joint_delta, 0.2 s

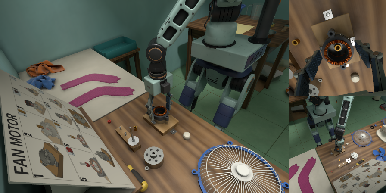R joints -36 47 -44 122 60 36 44, 435 -1 829, 0 1 -100, -100 9 0, 84. Torso joints 380. Base. Camera 789 385 1338, -46 -63 -63, -76 65 -10

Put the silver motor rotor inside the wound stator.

R500499500501501499499500 B500500500
